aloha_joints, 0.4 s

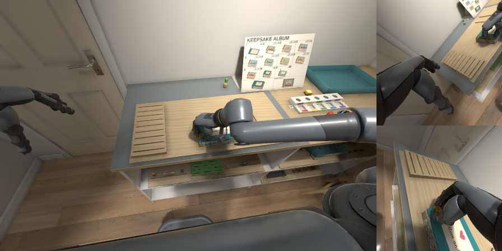R joints 56 83 -82 138 42 -37 44, 452 -113 74, -1 2 -100, 71 70 1, 14, tips 17 30 123, 25 61 125, 6 60 124, -14 43 57. L joints 67 146 -64 136 -48 46 164, 372 294 307, 0 1 -100, -94 34 0, 96, tips 17 13 122, 29 -106 123, 6 -107 125, -18 -107 121. Torso joints 674. Base. Head -8 52. Camera 124 -11 572, 61 -8 -79, -14 -99 0
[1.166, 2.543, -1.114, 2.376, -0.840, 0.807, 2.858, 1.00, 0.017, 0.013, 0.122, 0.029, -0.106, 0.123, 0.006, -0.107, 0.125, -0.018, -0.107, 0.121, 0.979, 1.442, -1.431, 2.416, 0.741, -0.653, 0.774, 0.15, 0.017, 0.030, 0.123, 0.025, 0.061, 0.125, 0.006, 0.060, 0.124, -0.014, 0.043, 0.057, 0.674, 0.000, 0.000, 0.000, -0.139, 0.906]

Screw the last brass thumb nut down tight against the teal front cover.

[1.165, 2.541, -1.113, 2.374, -0.841, 0.807, 2.859, 1.00, 0.017, 0.013, 0.122, 0.029, -0.106, 0.123, 0.006, -0.107, 0.125, -0.018, -0.107, 0.121, 0.838, 1.285, -1.343, 2.457, 0.407, -1.151, 1.433, 0.01, 0.019, 0.041, 0.120, 0.025, 0.056, 0.123, 0.006, 0.058, 0.123, -0.013, 0.042, 0.057, 0.674, 0.000, 0.000, 0.000, -0.139, 0.906]
